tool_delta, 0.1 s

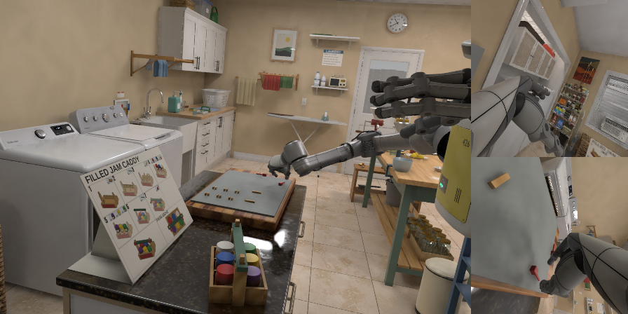R 249 440 1548, 39 72 57, -82 -1 57, 22, tips 14 24 134, 16 78 136, 7 47 80, -11 44 71. L 221 30 469, -76 34 56, 65 40 64, 104, tips 9 10 133, 25 -112 135, 6 -113 135, -11 -113 131. Base. Camera 1465, 2 23 97, 100 -9 0

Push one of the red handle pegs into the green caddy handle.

R501501507500498500501t500500500i500500500m500501500r500500499 L500500500500500500500 B500500500
